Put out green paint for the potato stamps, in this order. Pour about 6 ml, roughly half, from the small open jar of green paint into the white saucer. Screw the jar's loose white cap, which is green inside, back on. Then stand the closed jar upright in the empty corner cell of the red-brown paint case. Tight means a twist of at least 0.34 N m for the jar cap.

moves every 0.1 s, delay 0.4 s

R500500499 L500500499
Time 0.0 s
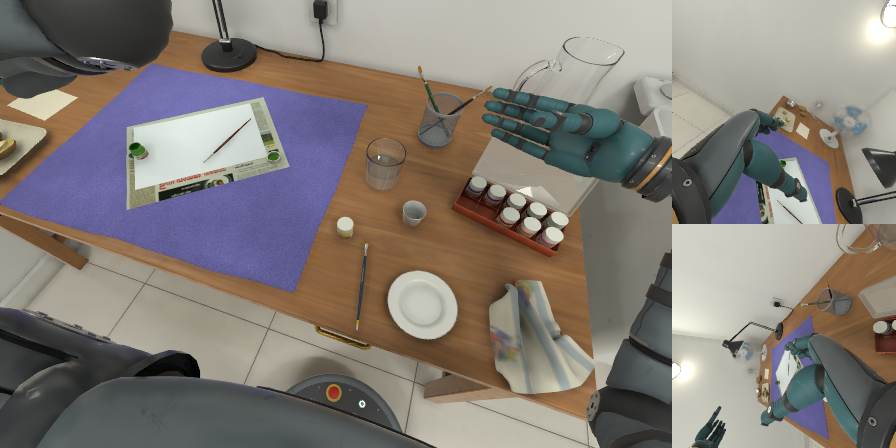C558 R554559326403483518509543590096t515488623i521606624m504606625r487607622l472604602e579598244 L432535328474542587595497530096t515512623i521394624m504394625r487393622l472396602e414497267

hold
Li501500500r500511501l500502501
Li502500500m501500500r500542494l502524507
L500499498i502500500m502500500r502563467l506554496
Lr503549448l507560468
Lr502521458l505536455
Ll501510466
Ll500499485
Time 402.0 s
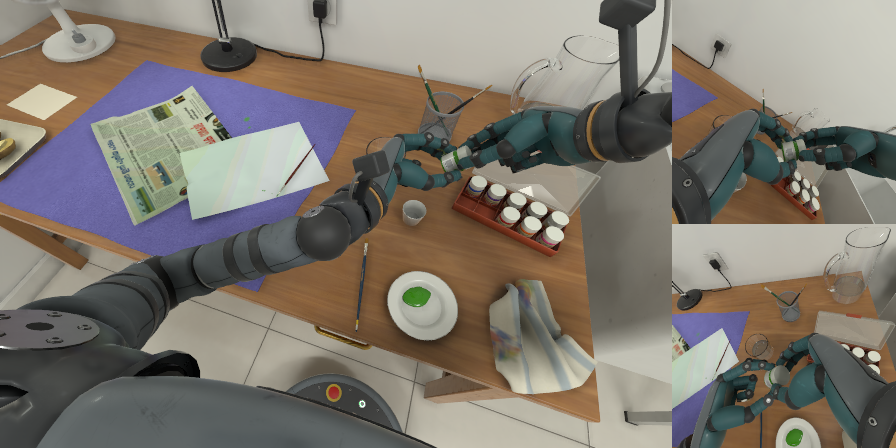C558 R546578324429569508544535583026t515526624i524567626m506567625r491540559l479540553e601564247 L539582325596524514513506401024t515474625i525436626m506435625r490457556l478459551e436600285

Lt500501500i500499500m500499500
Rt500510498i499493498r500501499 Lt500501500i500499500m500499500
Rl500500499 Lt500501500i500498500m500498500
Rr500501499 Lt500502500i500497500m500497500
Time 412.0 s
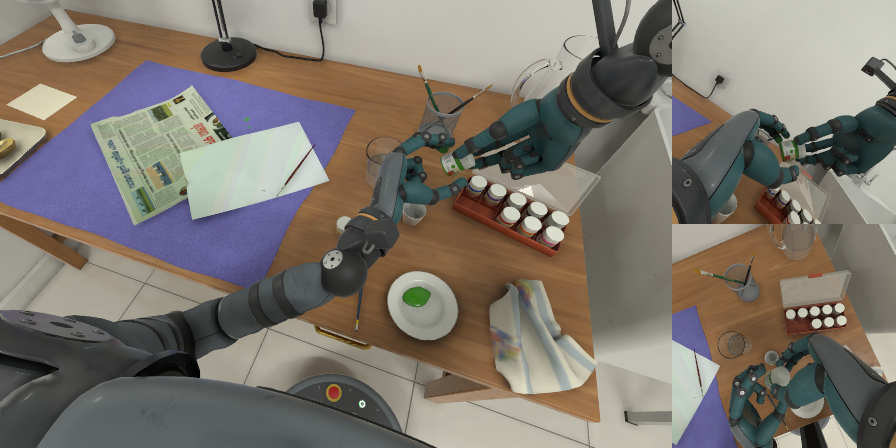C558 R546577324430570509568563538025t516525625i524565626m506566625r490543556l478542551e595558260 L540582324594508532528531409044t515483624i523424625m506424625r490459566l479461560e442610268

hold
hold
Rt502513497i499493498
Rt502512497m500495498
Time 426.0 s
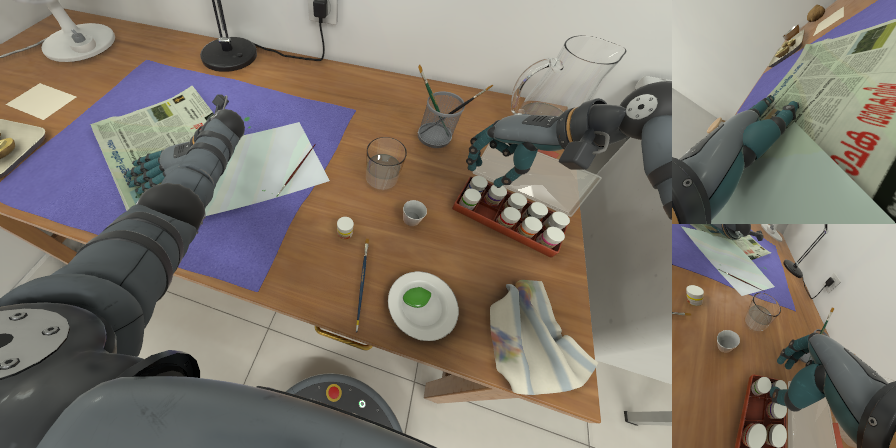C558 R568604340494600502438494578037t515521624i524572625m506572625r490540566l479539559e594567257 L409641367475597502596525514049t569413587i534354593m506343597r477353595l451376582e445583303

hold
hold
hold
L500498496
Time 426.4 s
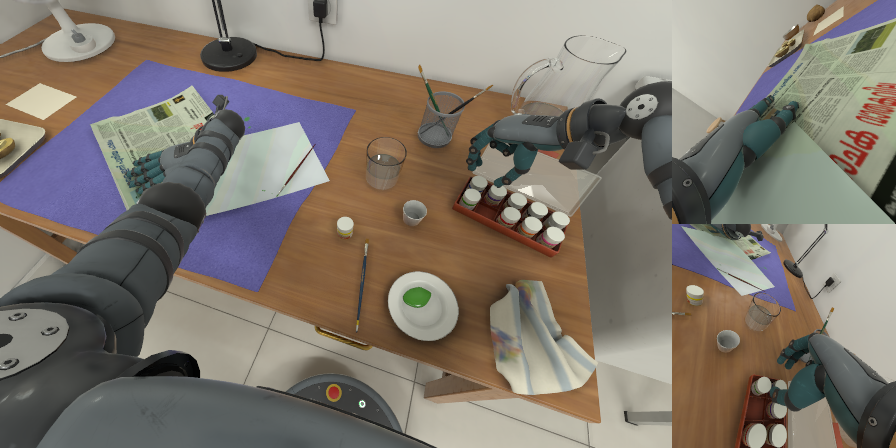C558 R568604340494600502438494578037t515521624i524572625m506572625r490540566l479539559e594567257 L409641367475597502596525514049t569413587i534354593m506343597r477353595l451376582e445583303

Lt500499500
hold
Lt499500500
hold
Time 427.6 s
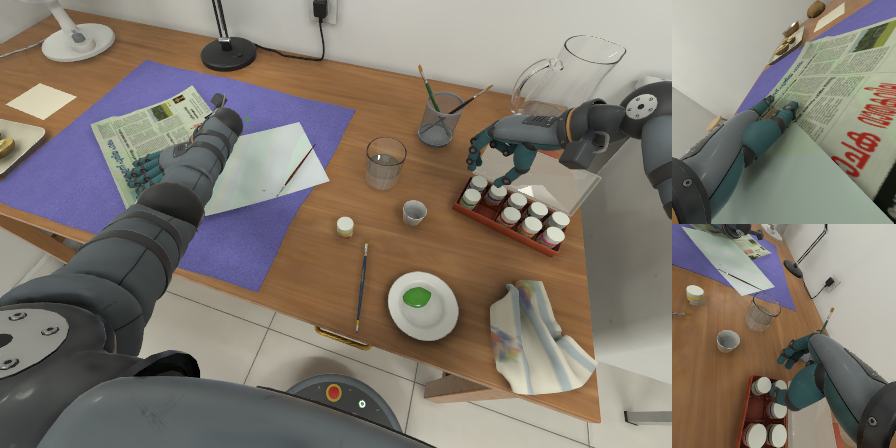C558 R568604340494600502438494578037t515521624i524572625m506572625r490540566l479539559e594567257 L409641367477597501596523515049t568412586i534354593m506343597r477353595l451376582e444583303

Lt503503502m500501501
L501501497499500499500t503504503
Lt504505503m500502502
hold
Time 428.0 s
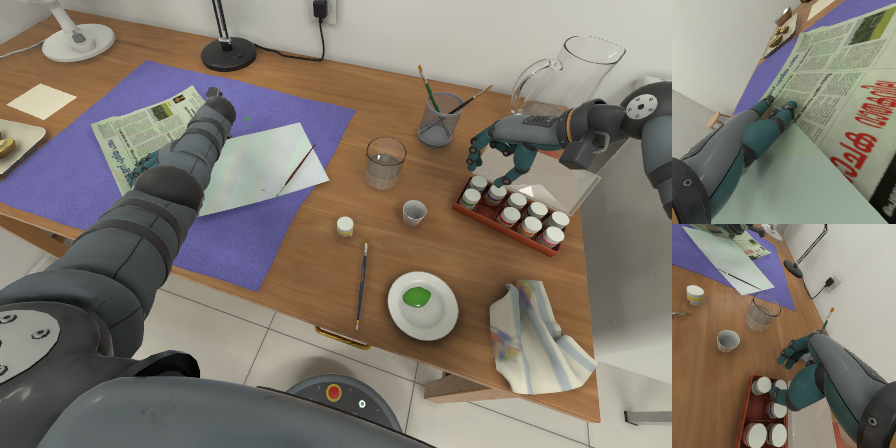C558 R568604340494600502438494578037t515521624i524572625m506572625r490540566l479539559e594567257 L410640367487599496598514514047t567410585i534354593m506342597r477353595l451376582e445578307

Lt504506503
hold
Lt504506503m500501502
hold
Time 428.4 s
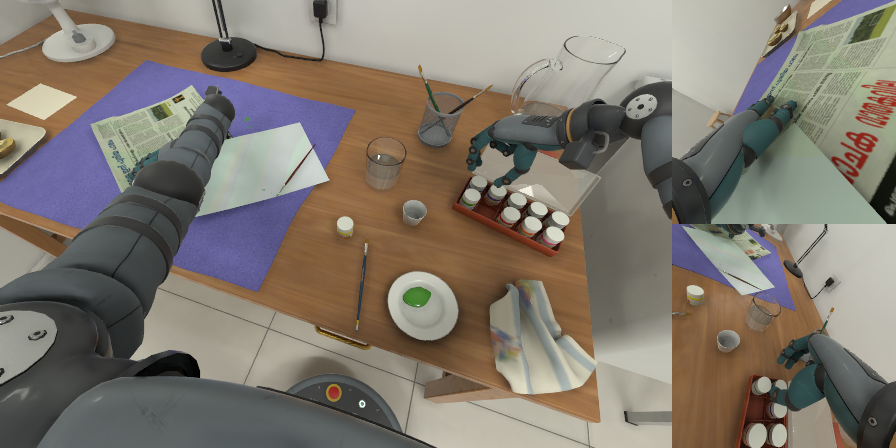C558 R568604340494600502438494578037t515521624i524572625m506572625r490540566l479539559e594567257 L411640367487599495598513515047t567410585i534354593m506342597r477353595l451376582e446577307

Lt504506504
hold
Lt505507504
hold
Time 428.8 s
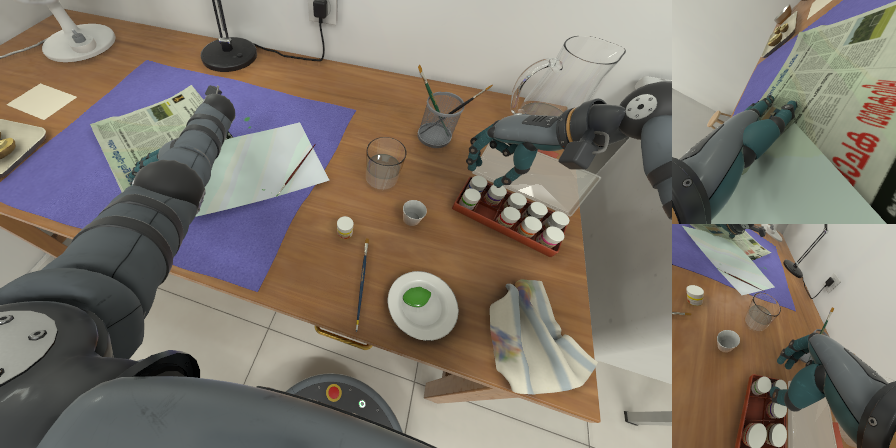C558 R568604340494600502438494578037t515521624i524572625m506572625r490540566l479539559e594567258 L411639367487599495598513515048t568411585i534354593m506343597r477353595l451376582e446577307

Lt505507504
L500502496499504499500m499501502
L498502496499507499500
L497502496499509498500
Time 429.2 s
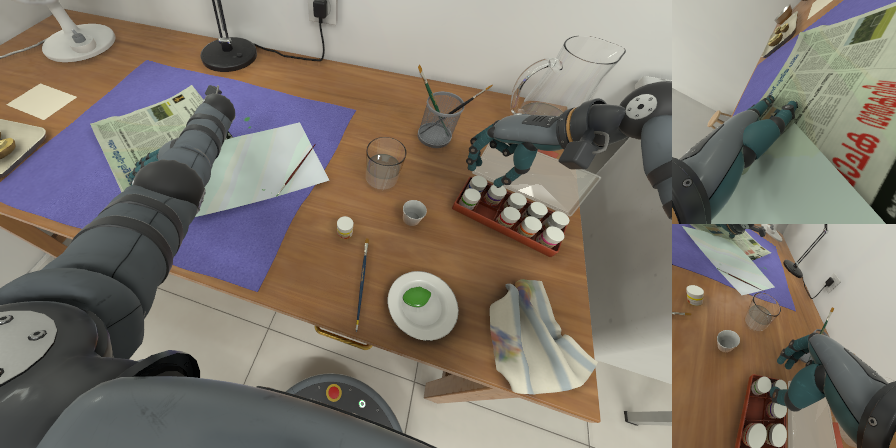C558 R568604340494600502438494578037t515521624i524572625m506572625r490540566l479539559e594567258 L410639367487599495598514515048t568411586i534354593m506343598r477353595l451376582e446577307

L497502497499511498500
L496502498499512499500
L496503498499513499500m500500499
L495503499499514498500
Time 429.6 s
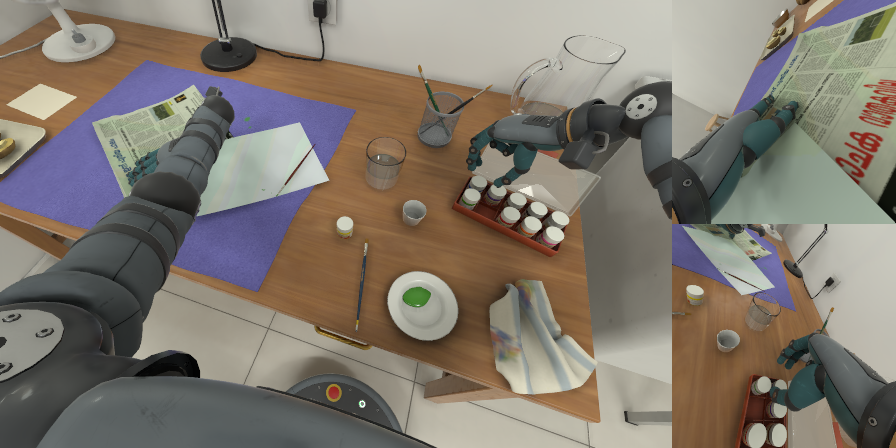C558 R568604340494600502438494578037t515521624i524572625m506572625r490540566l479539559e594567258 L410639367486599496598514510049t569412586i534354593m505344599r477353595l451376582e443581305

L495503499499515498500m501499498
L495503500499515499500m501499497
L495503500498515498500m502499497
L495503500498515498500m502499496e484500490
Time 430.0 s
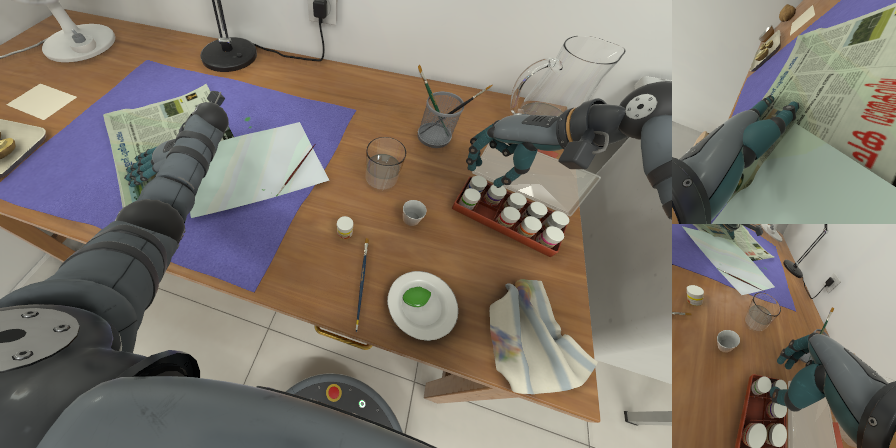C558 R568604341494600502438494578037t515521624i524572625m506572625r490540566l479539559e594567258 L408639367486599498599514494049t569413587i534354593m505344600r477353595l451376582e436587298

L496504500499515499500t504504502m502498494
L496503501499514499500m501498494
L497503501498514499500t503504502m500499500
L497503500498513499500
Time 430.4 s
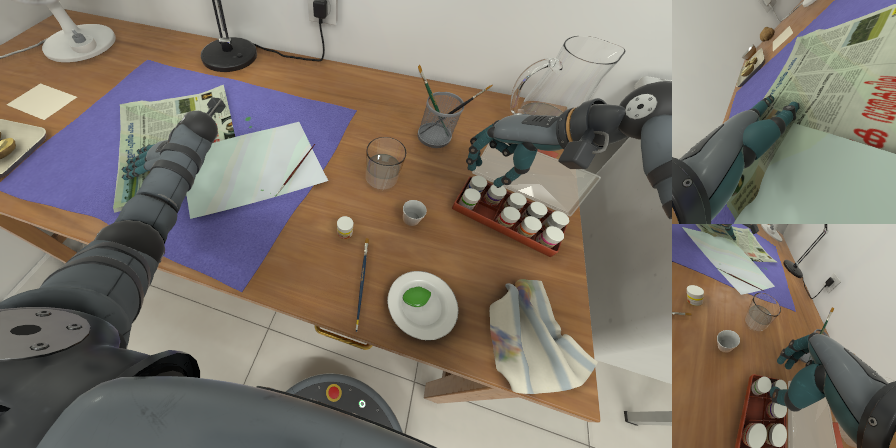C558 R568604341494600502438494578037t515521624i524572625m506572625r490540566l479539559e594567258 L406639368486599501595514473049t569413587i534354593m504345600r477353595l451376582e429590293

L498503500499511499500t502504502
L498502500499510500500
L499502500499509500500
Lt503504503
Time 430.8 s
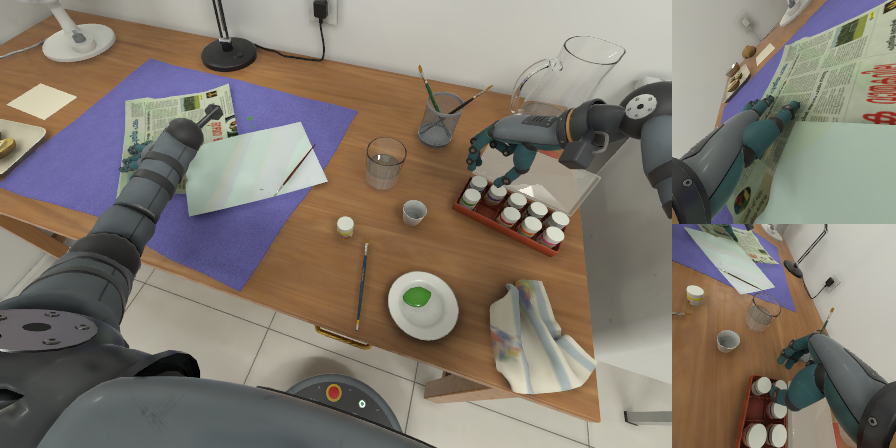C558 R568604341494600502438494578037t515521624i524572625m506572625r490540566l479539559e594567258 L404639369487599504588513454050t570413587i534354593m506342594r477353595l451376582e423590288

L501502499498502500500
hold
hold
hold
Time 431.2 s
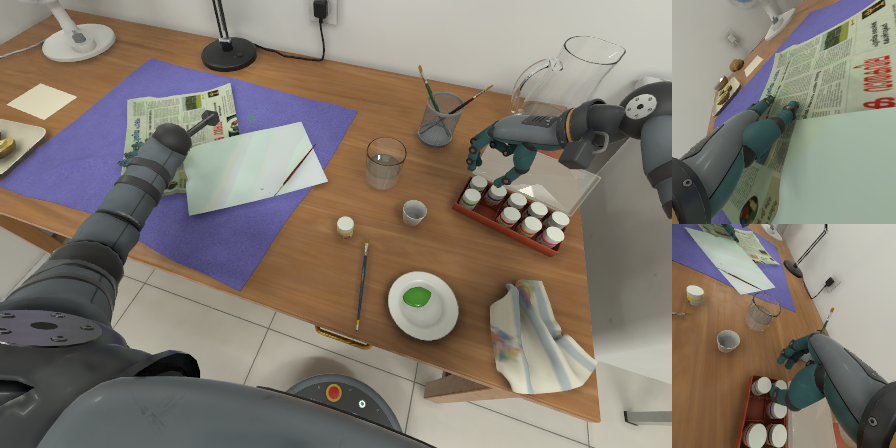C558 R568604341494600502438494578037t515521624i524572625m506572625r490540566l479539559e594567258 L402639370488599506580513442049t569412586i534354593m506343597r477353595l451376582e419590285

L507495503500499500500
L513488510501497500500
L521491520502494501500t501502500
L527498527503492501500t498498498
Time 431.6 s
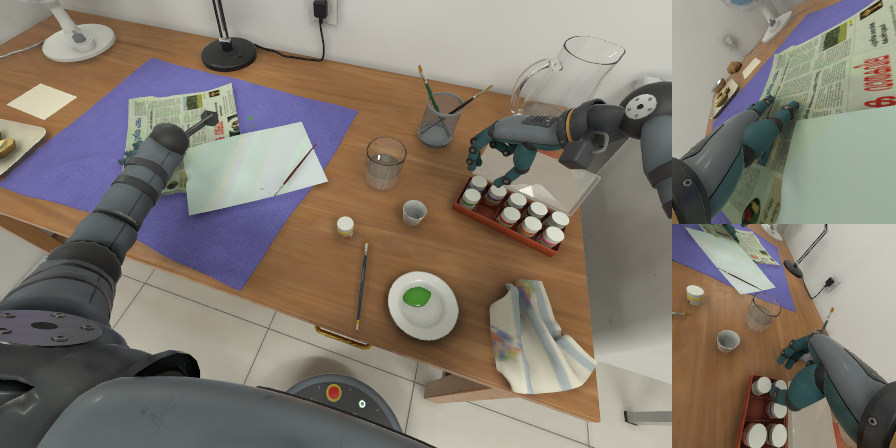C558 R568604341494600502438494578037t515521624i524572625m506572625r490540566l479539559e594567258 L402639370488599505580513441049t569412587i534354593m506343597r477353595l451376582e419590285

L526502525504492501500t498497498
L520503519504494501500t498497499
L512505510
L505506503501499500500
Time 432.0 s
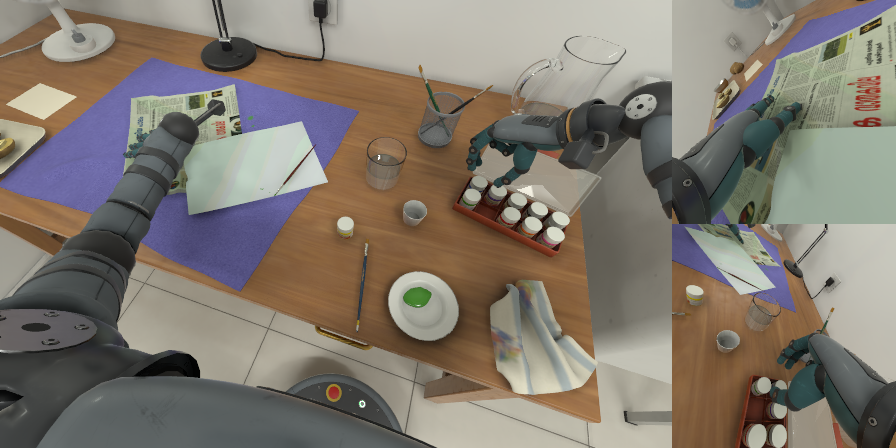C558 R568604340494600502438495578037t515521624i524572625m506572625r490540566l479539559e594567257 L407636375488599507583514445052t571416589i534354593m506343597r477353595l451376582e425589290

L501506499
L501505498
L501504498
L500504498t500501500
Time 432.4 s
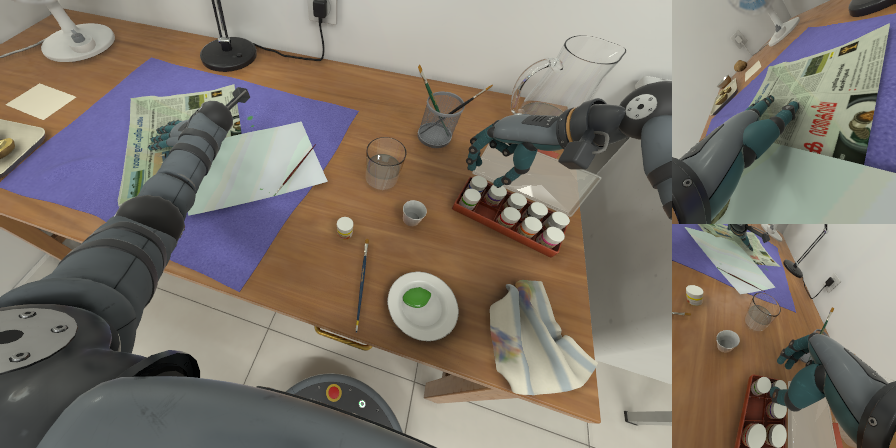C558 R568604340494600502438494578037t515521624i524572625m506572625r490540566l479539559e594567257 L416638384487599510587516454049t569413587i534354593m506343597r477353595l451376582e438585300

Lm500501501
Lm500501502
L498502495499503499500
L497502493499507499500r500500499
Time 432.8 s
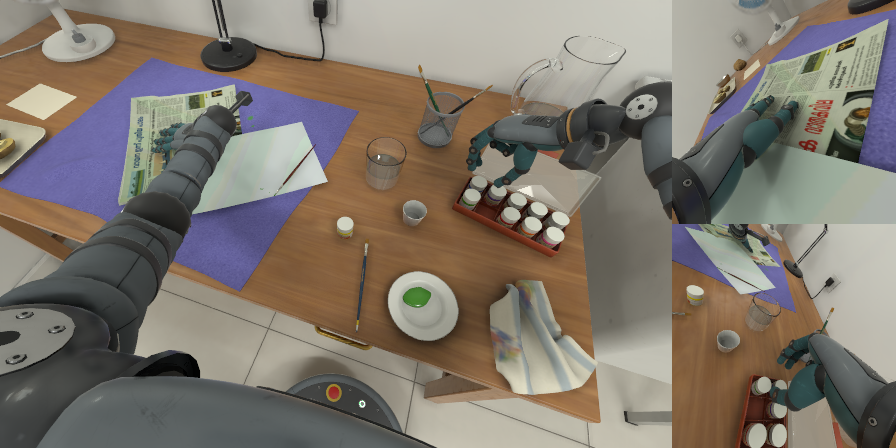C558 R568604340494600502438494578037t515521624i524572625m506572625r490540566l479539559e594567257 L416640385486598511587517454048t568411586i534354593m506342596r477353594l451376582e439585301

L496502492499510499500t501502502r501500499
L495502492499511499500m500502502r501499498
L494502492498513499500t501502502m500502502r501499497
L493502492498514498500t501502502
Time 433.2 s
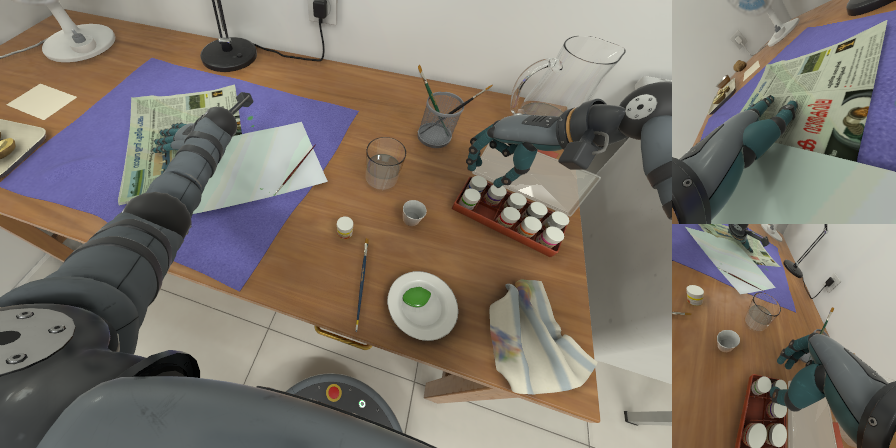C558 R568604341494600502438494578037t515521624i524572625m506572625r490540566l479539559e594567257 L416641385486598512586518453048t568411585i534354593m505342596r477352594l451376582e438586300

L493503492499515498500r500499496
L493503492499515499500m501501502r500498495
L493503493498515499500r500498495
L493502494498515499500t501503503r500499500e481493491
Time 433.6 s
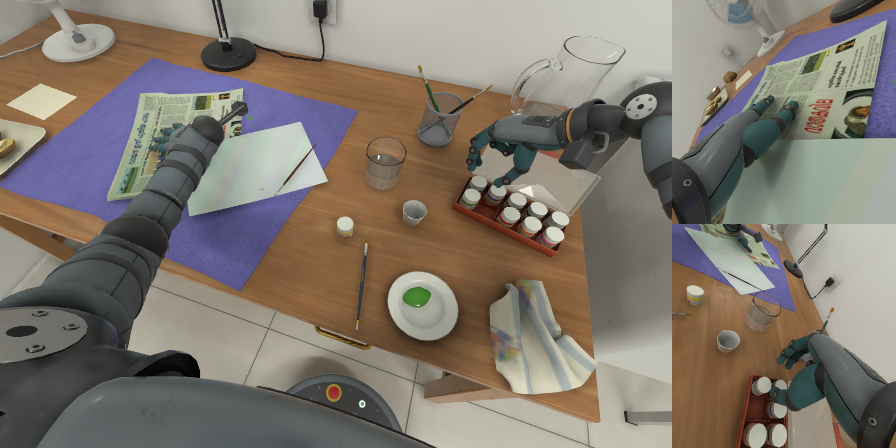C558 R568604340494600502438494578037t515521624i524572625m506572625r490540566l479539559e594567258 L414641383488598513577518439048t569412586i534354593m505343597r477353595l451376582e430590294

L493502494499514499500m501502503r500502504
L493502494499512499500r500502503
L495503494498511500500m501502503
L496503495498509500500
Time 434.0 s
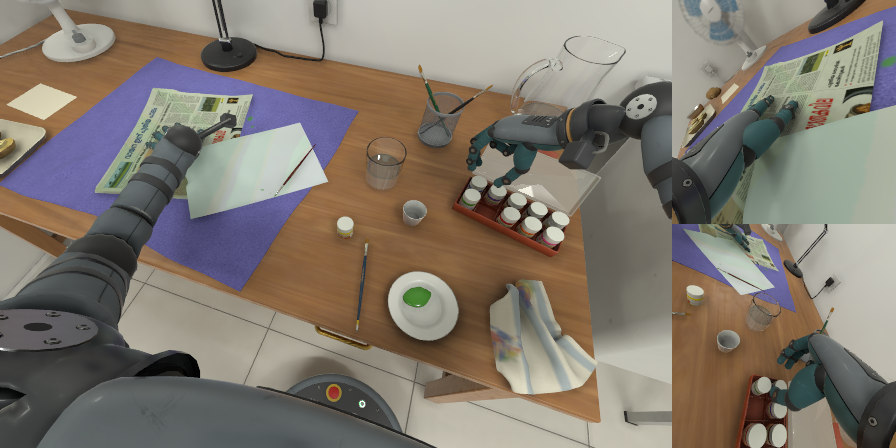C558 R568604341494600502438494578037t515521624i524572625m506572625r490540566l479539559e594567258 L411641381492598516563517424048t569411586i534354593m505342596r477351590l451376582e422590287

L498503496t500503503m502502503
L499503496499502500500
hold
L500503497498501500500
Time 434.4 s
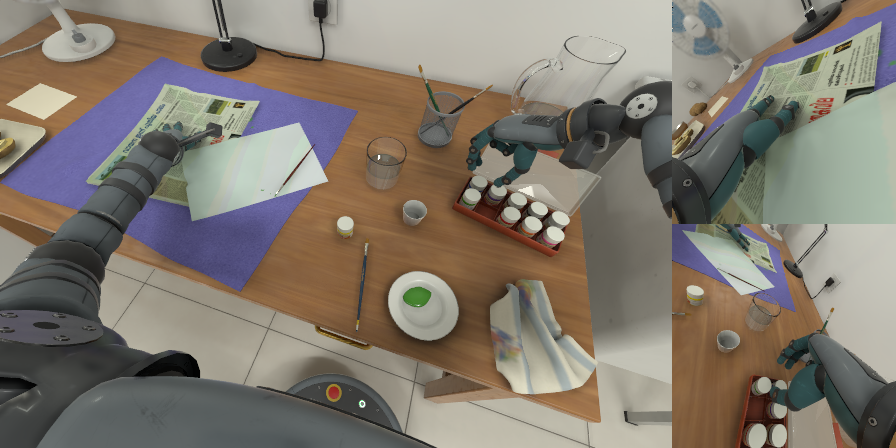C558 R568604341494600502438494578037t515521624i524572625m506572625r490540566l479539559e594567258 L408640380495598517548518414049t569412586i534354593m505343597r477353593l451376582e415587284

Lt500502502m502502502
hold
hold
hold
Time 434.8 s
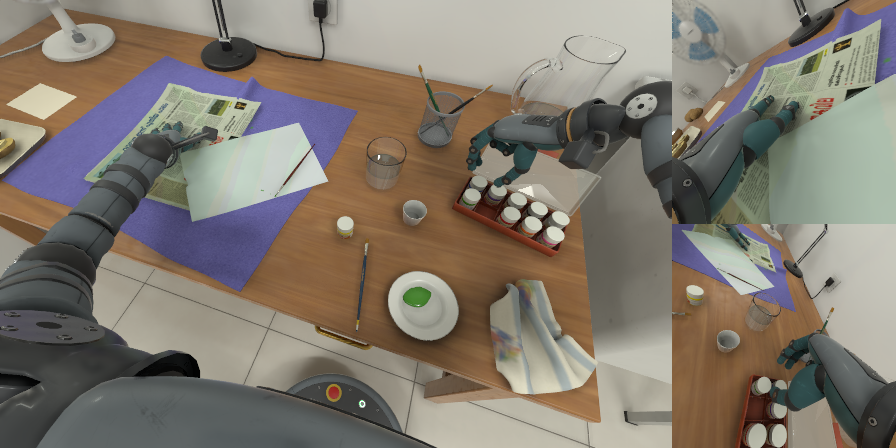C558 R568604341494600502438494578037t515521624i524572625m506572625r490540566l479539559e594567258 L407640380496598518545518412049t569413587i534354593m505343598r477352593l451376582e413586283

Lt499501502
hold
hold
hold
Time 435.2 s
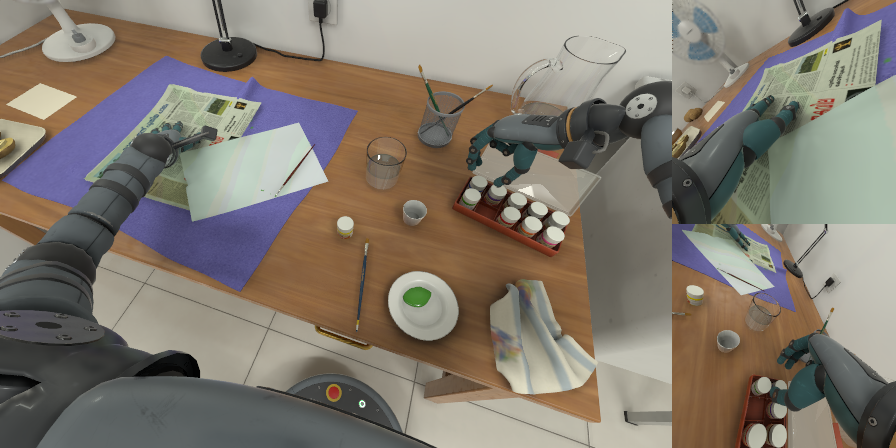C558 R568604341494600502438494578037t515521624i524572625m506572625r490540566l479539559e594567258 L407640380496598518544518412050t569413587i534354593m506343597r477352593l451376582e413586283

hold
Lt499501502m502502503
hold
Lt498501502
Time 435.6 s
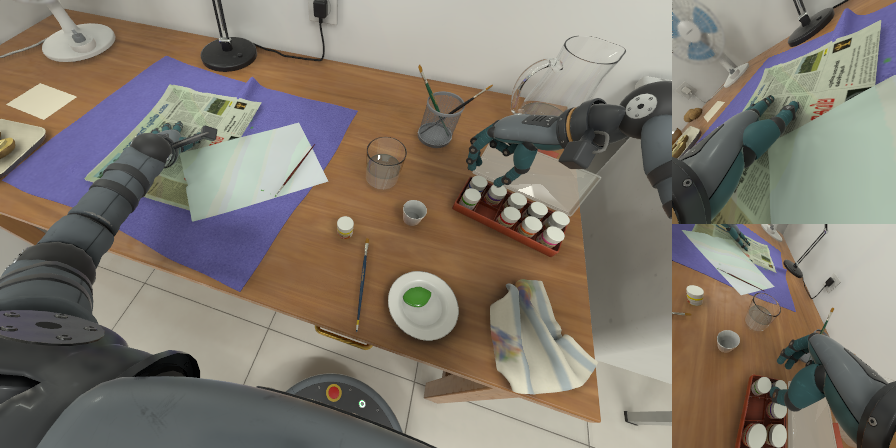C558 R568604341494600502438494578037t515521624i524572625m506572625r490540566l479539559e594567258 L407640380496598518544518412049t569413587i534354593m506343597r477352593l451376582e413586283

hold
hold
hold
Lt498500502
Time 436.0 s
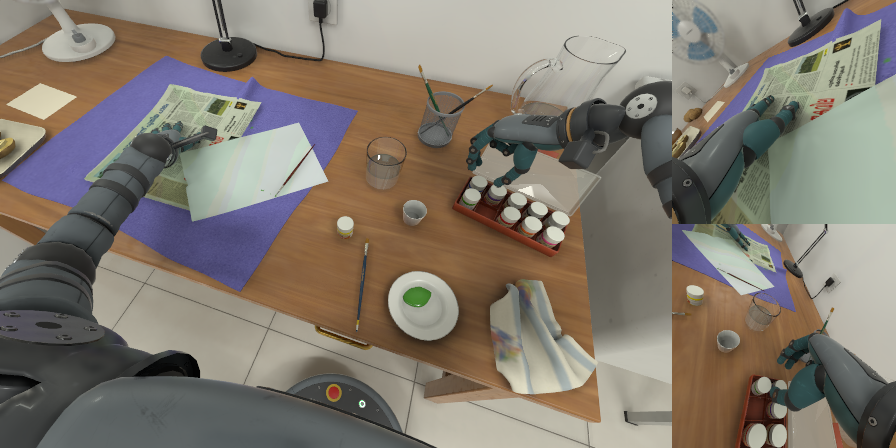C558 R568604341494600502438494578037t515521624i524572625m506572625r490540566l479539559e594567258 L407640380496598518544518412049t569413587i534354593m506343598r477352593l451376582e413586283

hold
L501503497498501500500
L499503496498503500500
L497503496498506500500
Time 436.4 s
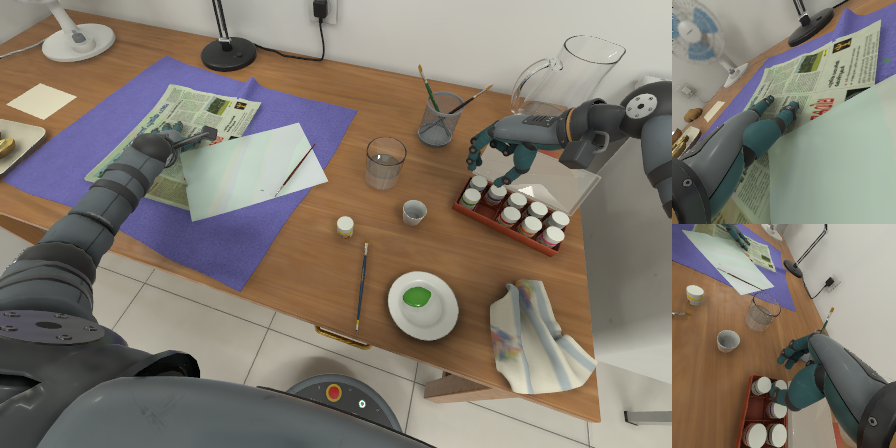C558 R568604341494600502438494578037t515521624i524572625m506572625r490540566l479539559e594567258 L407640380496598518544518412050t569413587i534354593m506343598r477352593l451376582e413586283

L495503496498509500500t499501501
L495503496498511500500
L494503496498512500500
L494503496498512500500
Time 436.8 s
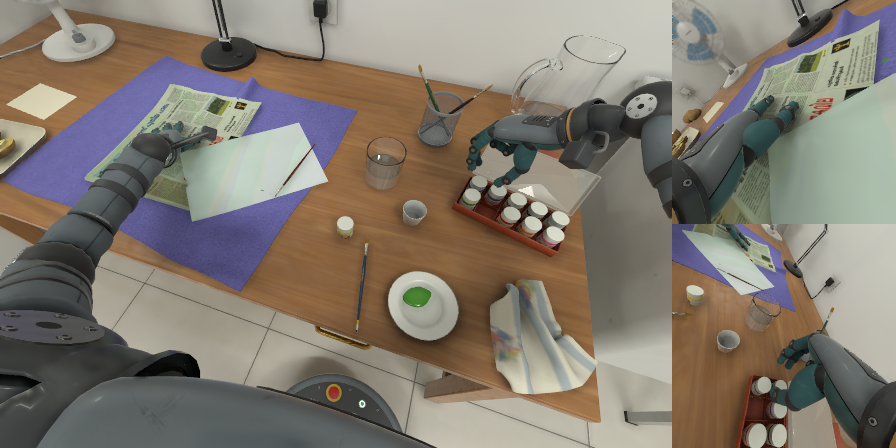C558 R568604341494600502438494578037t515521624i524572625m506572625r490540566l479539559e594567258 L407640380496598518543518411049t568412587i534354593m506343597r477352593l451376582e413586283

L494503496498513500500t500501502
L493503497498514500500m503503503
L492503498498514501500
L493503498498514501500
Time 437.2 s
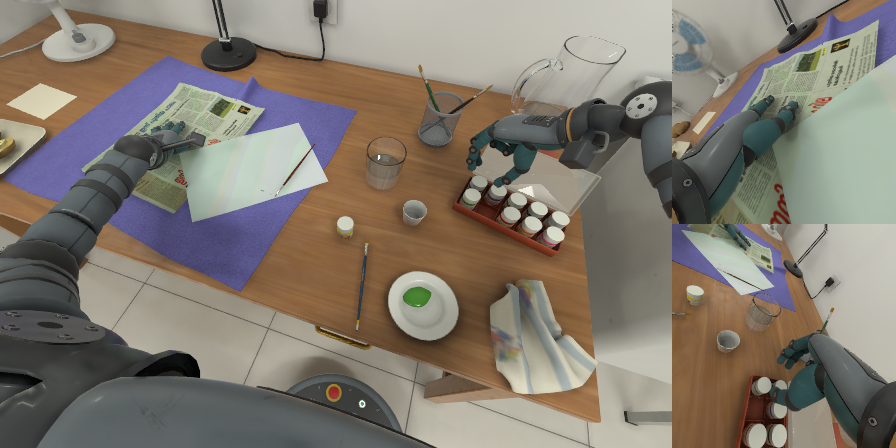C558 R568604341494600502438494578037t515521624i524572625m506572625r490540566l479539559e594567258 L405640379499598518529517406049t568412586i534354593m505343597r477352593l451376582e410583282

L494502498498514500500
L494502498498514500500
L495502499499513501500m502503504
L496503499499512501500
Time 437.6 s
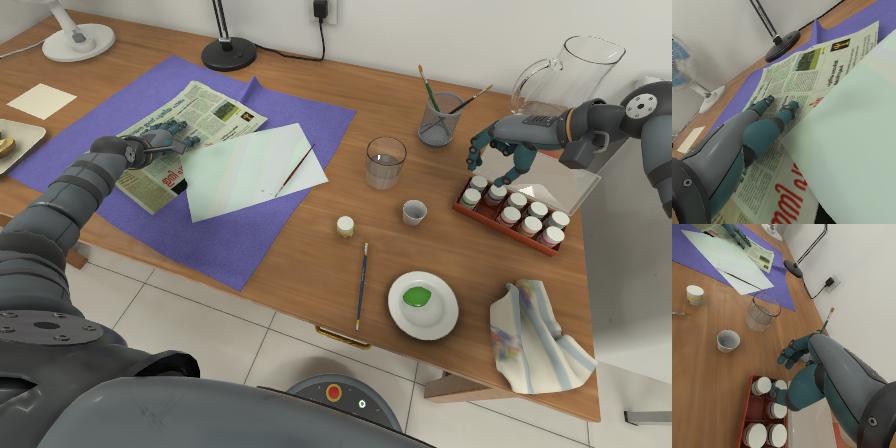C558 R568604341494600502438494578037t515521624i524572625m506572625r490540566l479539559e594567258 L402640380502598518511517402049t569412586i534354593m506343597r477352593l451376582e408580283

L497502499498509501500
L501502497498506500500e519482527
hold
Lm502502504
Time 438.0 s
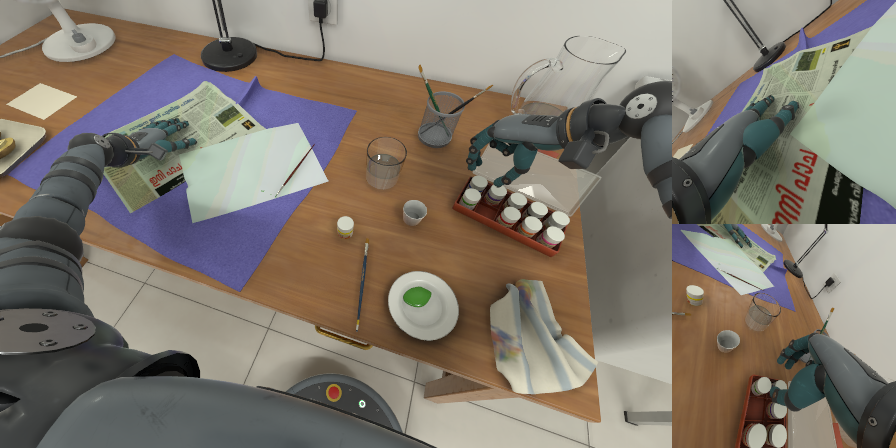C558 R568604341494600502438494578037t515521624i524572625m506572625r490540566l479539559e594567258 L399640380505598517493518402049t569412587i534354593m506343597r477352593l451376582e413579289

hold
hold
Lt500502502
L503502496499502501500
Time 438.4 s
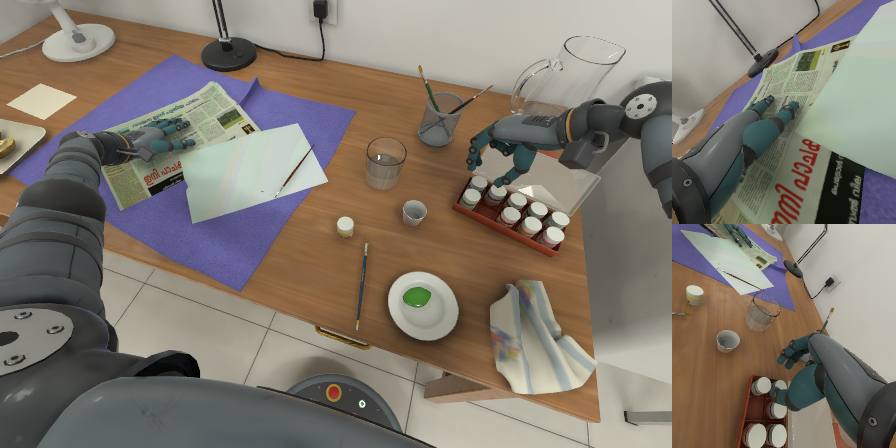C558 R568604341494600502438494578037t515521624i524572625m506572625r490540566l479539559e594567258 L397641381508598517485518403049t568412587i534354593m506343597r477352593l451376582e419574298

hold
Lt501502501
Lm502503504
hold
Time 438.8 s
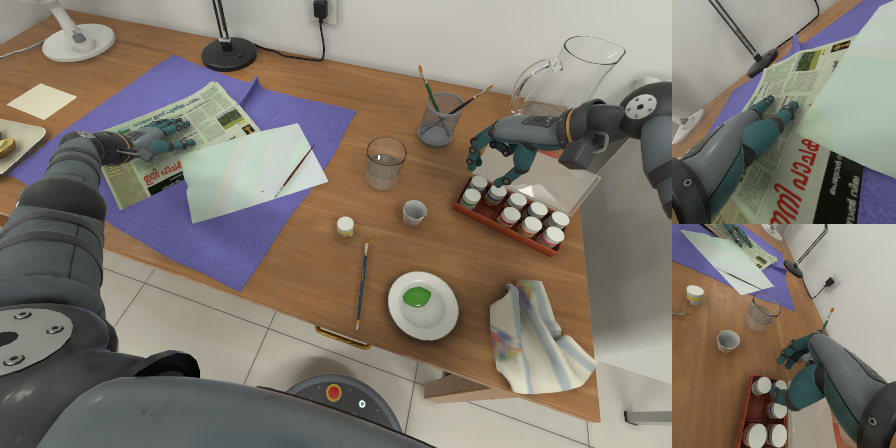C558 R568604341494600502438494578037t515521624i524572625m506572625r490540566l479539559e594567258 L397641381507598517485518403049t568412587i534354593m506343597r477352593l451376582e419574298

Lt501503502
L502501496
L500496497498499502500t502502502e492507491
L502491497498498502500
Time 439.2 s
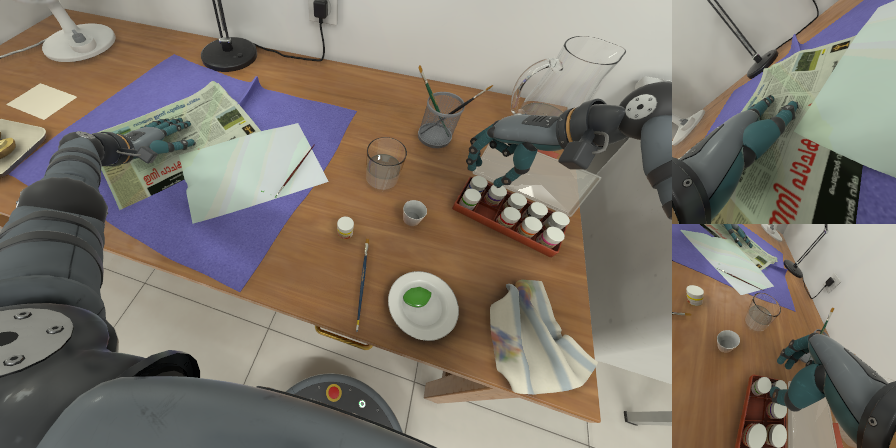C558 R568604341494600502438494578037t515521624i524572625m506572625r490540566l479539559e594567258 L398641381508598517484518403049t568412586i534354593m506343597r477352593l451376582e419574298

L505487496499497501500
L506488498499493500500t499499499m499500500
L507493499499487500500t499498498m498498497
L509498500500483500500
